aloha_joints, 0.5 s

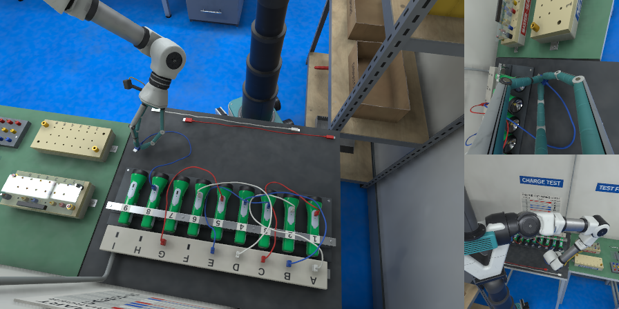R joints -27 81 -59 121 -23 -80 -24, 196 -552 844, 37 -62 -69, -35 59 -72, 6, tips 0 -3 198, 11 3 199, -14 5 199. Torso joints 518. Base. Camera 668 -429 1594, -39 17 -91, 40 92 0
[-0.476, 1.417, -1.033, 2.111, -0.397, -1.391, -0.418, 0.03, 0.000, -0.003, 0.198, 0.011, 0.003, 0.199, -0.014, 0.005, 0.199, 0.518, 0.000, 0.000, 0.000]

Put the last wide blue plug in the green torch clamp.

[-0.492, 1.549, -1.057, 1.889, -0.755, -1.023, -0.346, 0.00, 0.000, -0.001, 0.198, 0.000, 0.003, 0.195, -0.003, 0.004, 0.196, 0.518, 0.000, 0.000, 0.000]
